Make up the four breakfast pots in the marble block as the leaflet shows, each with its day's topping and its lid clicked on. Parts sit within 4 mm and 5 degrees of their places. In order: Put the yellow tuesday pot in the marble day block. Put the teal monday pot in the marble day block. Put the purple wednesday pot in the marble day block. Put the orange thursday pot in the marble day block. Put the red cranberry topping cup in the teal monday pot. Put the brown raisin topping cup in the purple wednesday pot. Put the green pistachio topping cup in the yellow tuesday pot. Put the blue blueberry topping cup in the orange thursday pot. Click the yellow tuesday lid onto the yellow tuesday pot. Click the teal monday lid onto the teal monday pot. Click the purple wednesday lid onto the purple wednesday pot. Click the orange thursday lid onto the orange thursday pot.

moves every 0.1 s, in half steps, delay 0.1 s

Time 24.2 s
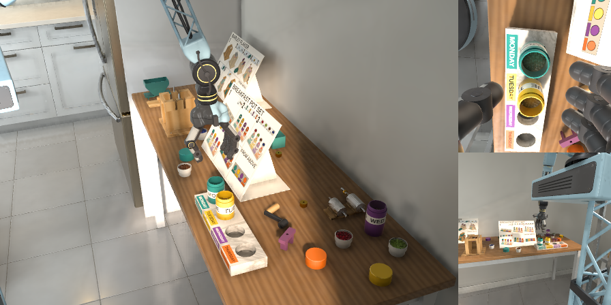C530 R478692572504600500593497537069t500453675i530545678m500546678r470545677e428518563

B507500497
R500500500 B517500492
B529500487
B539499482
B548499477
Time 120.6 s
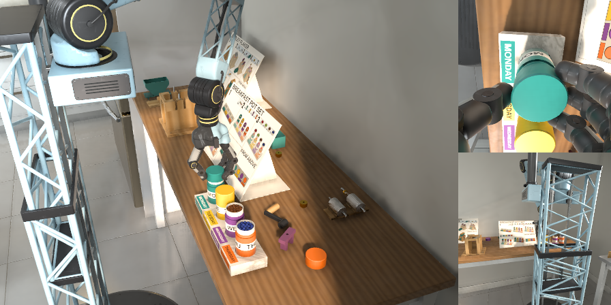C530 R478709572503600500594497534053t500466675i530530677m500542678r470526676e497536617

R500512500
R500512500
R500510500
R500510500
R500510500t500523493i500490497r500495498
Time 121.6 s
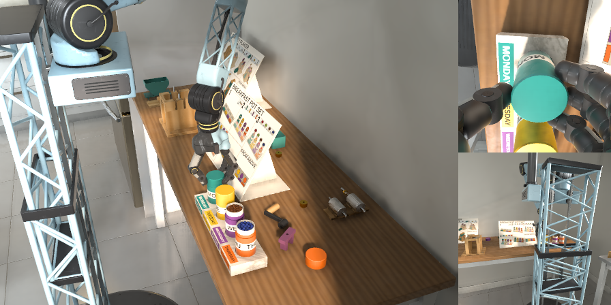C530 R478715572503600501594497534053t500466675i530529677m500542678r470526676e499542619

R500522500t500525492i500491498m500479496
R500500500
hold
hold
hold
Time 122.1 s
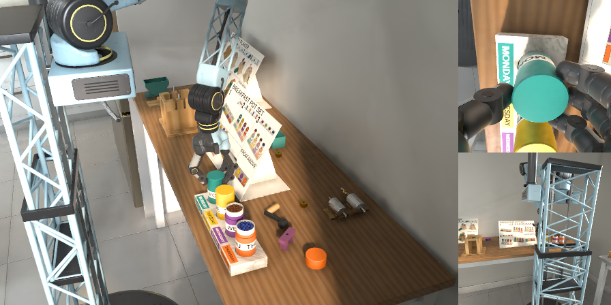C530 R478715571504600501594496534053t500467674i530530677m500543678r470526676e499543618

hold
hold
R500500500500500500500
hold
hold
hold
R500500500
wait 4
Rt500512497i500495499m500488499r500497500
R500502500500502500500t500500499i500499500m500499500r500499500
Rt500499500i500501500m500501500r500501500
hold
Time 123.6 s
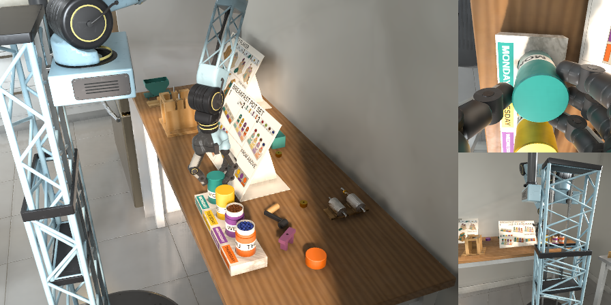C530 R478715571504600501594496533054t500466675i530531677m500544679r470527676e499543618

Rt500499500i500501500m500501500r500501500
Ri500501500r500502500
Rt500495500i500506500m500504500r500506500
Rt500489501i500513501m500509500r500517501
Rt500487501i500516501m500510500r500523501
Ri500510501m500506500r500515502
R500500500m500501500r500506501
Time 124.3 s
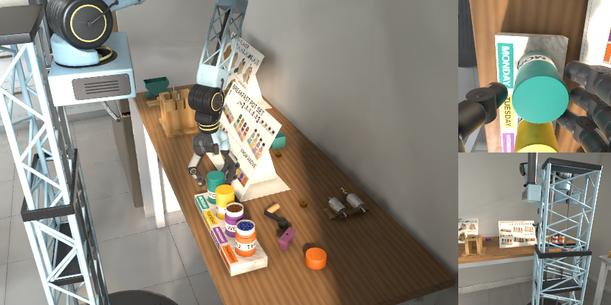C530 R478715572504600501594496533076t500454675i530546678m500554679r470546677e499543618

hold
R500488502i500501500m500498499
R500468504m500497499
R503452516m500497500
R505444536m500497500
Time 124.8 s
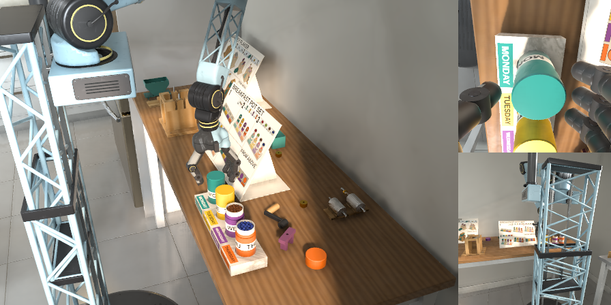C530 R478712572504600501594496533078t500451676i530548678m500552678r470548678e498539618

R512442562500498502500m500497500
R515444580m500497500
R515446590
R515448596500498500500
R515450598
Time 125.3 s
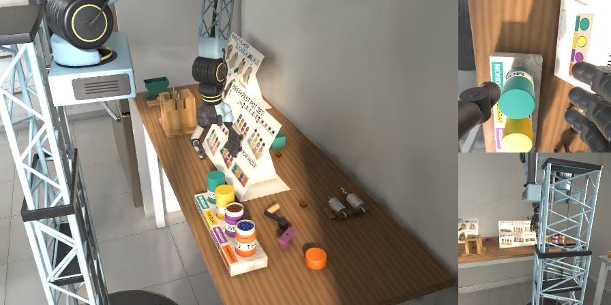C530 R481697589503600501594497534075t500451676i530548678m500548678r470548678e486516616

R515452598500498502500
R515452598500498502500
R515452598500498502500
R513454600
R511456600502498500500
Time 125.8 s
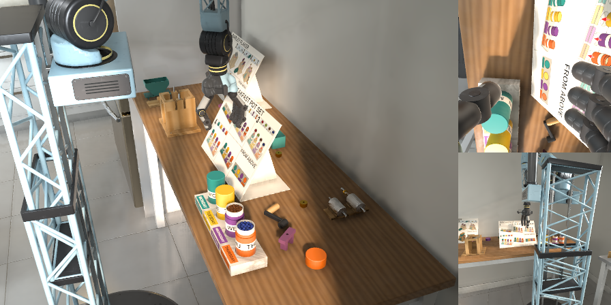C530 R485684615503600500593498535074t500451676i530548678m500548678r470548678e473499613

R511458600502496500500
R511458600e490482486
R511462602500498502500e496490490
R515464602
R515470604500498502500
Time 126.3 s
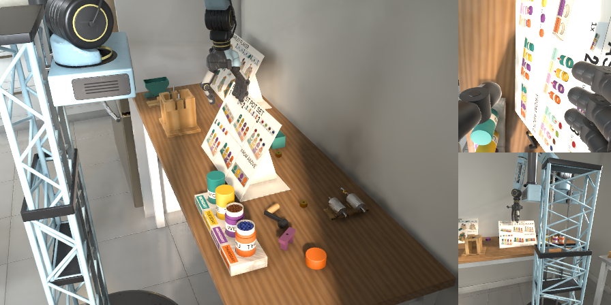C530 R488672642503600500593498537074t500451676i530548678m500548678r470548678e468493611

R518474605
R522480605502498500500
R524486605502498500500
R526494605
R530498605500498500500
